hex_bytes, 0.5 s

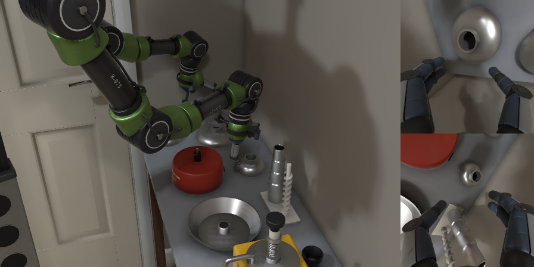R 116 950 1321, 21 89 41, 49 -45 75, 77, tips 0 -48 146, 12 47 147, -12 47 147. L -3 993 1647, 44 90 1, -90 44 2, 81, tips 0 50 146, 12 -49 147, -12 -49 147. Camera 1101, -1 56 83, 100 2 0

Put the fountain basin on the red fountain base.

8845DD6E470893B0A4B008009367CA80070A7E480070A7E483D76E8C397A898FFD6BE8007C67FE80084B80280084B802
